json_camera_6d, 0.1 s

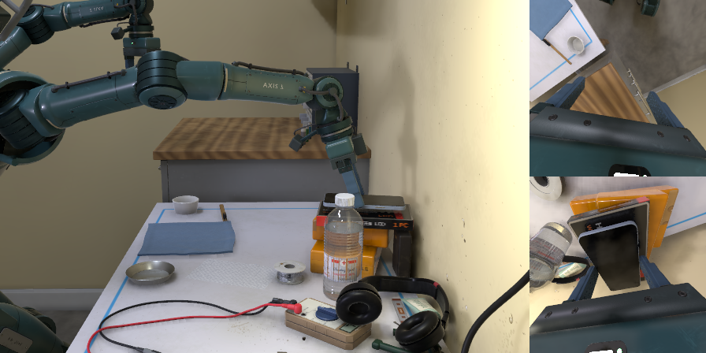R 181 37 1123, 34 93 17, 16 -23 96, 73. L -325 -250 1553, 1 97 25, -71 -17 68, 110. Camera 456, -1 -97 -25
{"right": {"position": [0.181, 0.037, 1.123], "rotation": [-0.927, 0.296, 0.229, 0.163, -0.231, 0.959], "gripper": 0.073}, "left": {"position": [-0.325, -0.250, 1.553], "rotation": [-0.704, 0.179, -0.687, -0.710, -0.170, 0.683], "gripper": 0.110}}

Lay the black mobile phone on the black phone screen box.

{"right": {"position": [0.181, 0.039, 1.125], "rotation": [-0.926, 0.300, 0.231, 0.164, -0.231, 0.959], "gripper": 0.060}, "left": {"position": [-0.326, -0.250, 1.554], "rotation": [-0.704, 0.179, -0.688, -0.710, -0.170, 0.683], "gripper": 0.110}}
